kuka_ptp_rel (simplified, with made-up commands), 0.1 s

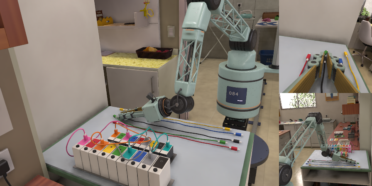R joints 11 60 102 -94 68 -19, 788 -464 33, 0 -94 -34, -100 0 0, 10. Torso joints 49. Base. Camera 1692 170 597, -80 -47 -38, -48 87 -7

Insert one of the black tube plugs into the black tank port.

PTP_REL {A1 0.02, A2 -0.04, A3 -0.01, A4 0.00, A5 -0.01, A6 -0.05}
GRIP(0.2)
